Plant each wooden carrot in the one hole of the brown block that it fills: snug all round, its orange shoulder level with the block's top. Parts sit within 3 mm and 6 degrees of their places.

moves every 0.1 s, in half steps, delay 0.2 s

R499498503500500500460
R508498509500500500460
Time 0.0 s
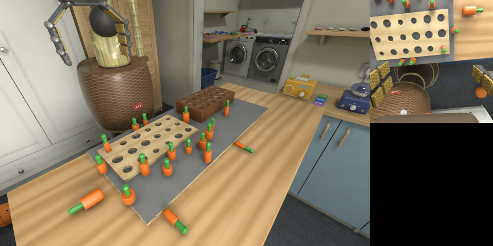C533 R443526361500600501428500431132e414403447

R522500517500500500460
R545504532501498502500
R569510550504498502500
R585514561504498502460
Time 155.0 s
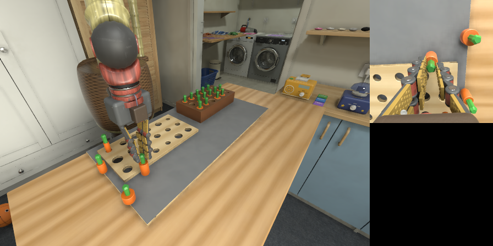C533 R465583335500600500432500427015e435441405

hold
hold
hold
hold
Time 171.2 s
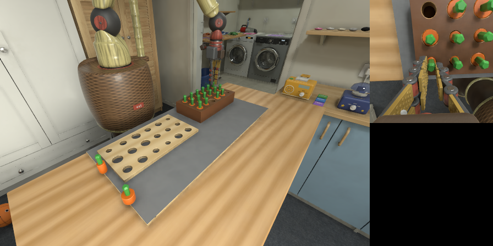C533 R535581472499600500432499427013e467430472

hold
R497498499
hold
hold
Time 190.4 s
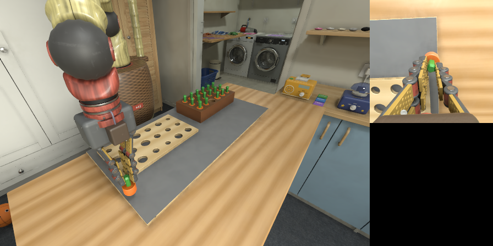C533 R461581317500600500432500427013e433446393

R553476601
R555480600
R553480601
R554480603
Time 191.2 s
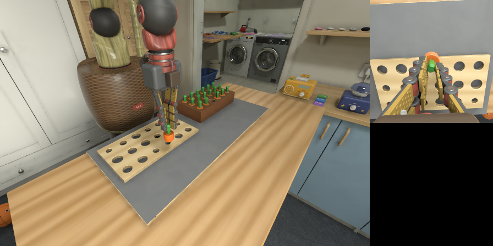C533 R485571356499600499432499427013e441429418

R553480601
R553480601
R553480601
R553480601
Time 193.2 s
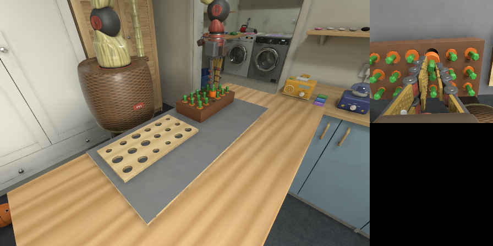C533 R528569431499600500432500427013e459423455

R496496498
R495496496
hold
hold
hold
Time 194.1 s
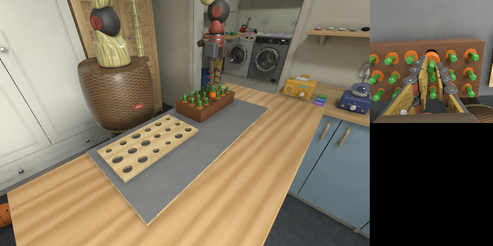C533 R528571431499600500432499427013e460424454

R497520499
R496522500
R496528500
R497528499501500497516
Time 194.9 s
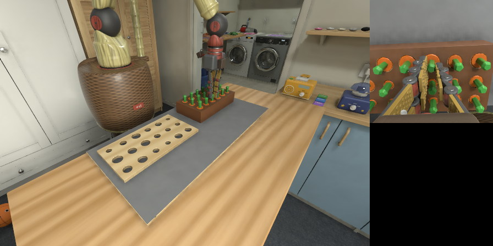C533 R528581431500600500432500427013e465429452

R498498501
hold
hold
hold
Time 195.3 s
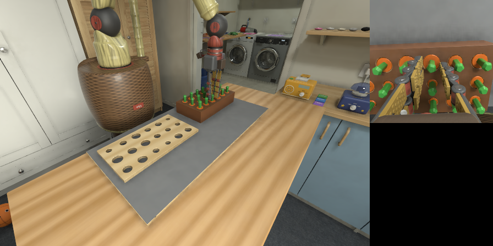C533 R528582431500600500432500427029e465430452

R496480500
R496458500500500500540
R496426500500500500540
R495402503500500500540
R491388512500500500540
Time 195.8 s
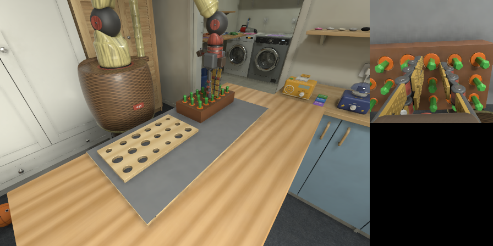C533 R528578431500600500432500427029e463428453

R484390524501500502540
R481396530501500502540
R478406534501500502540
R481428527501500502540
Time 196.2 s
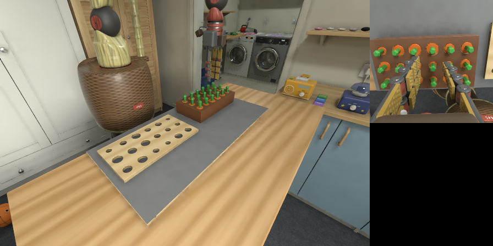C533 R527557434501600500432500427044e451417458

R485454518501500502540
R492478510501500502540
R498492504501500502540
R498496501500500500540
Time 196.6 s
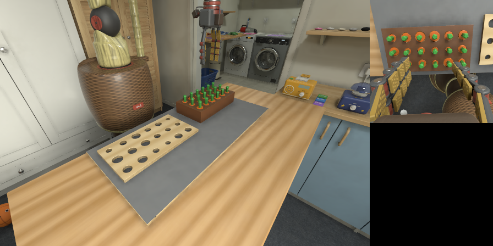C533 R524543439500600500432500427075e441411463

R497496499500500500535
hold
R496496500
R496496500
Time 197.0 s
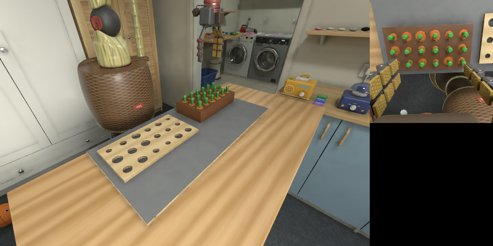C533 R524542440500600500432500427115e441411463

R494496501
hold
hold
hold
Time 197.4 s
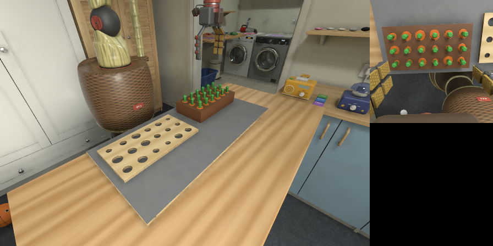C533 R523542440500600500432500427132e440411463

hold
hold
hold
hold
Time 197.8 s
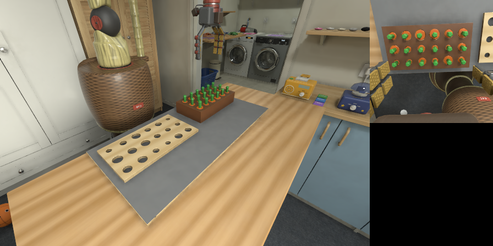C533 R523542440500600500432500427132e440411463

hold
hold
hold
hold
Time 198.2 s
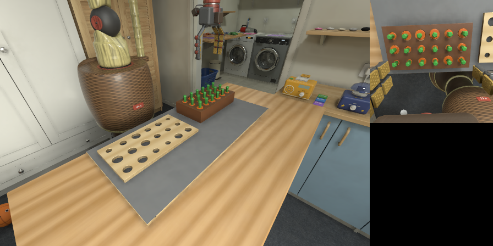C533 R523542440500600500432500427132e440411463

done
